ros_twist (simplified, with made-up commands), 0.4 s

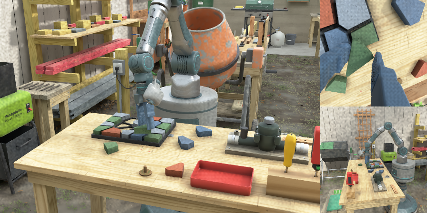R 547 -125 89, 17 14 -97, 74 63 23, 45. Base. Camera 1851 46 625, -94 -9 -33, -10 100 -1

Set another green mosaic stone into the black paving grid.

twist: {linear: {x: -0.196, y: -0.131, z: -0.015}, angular: {x: 0.01, y: -0.01, z: 0.33}}
gripper: {position: 0.035}
cmd_vel: {linear: {x: 0.000, y: 0.000}, angular: {z: 0.000}}
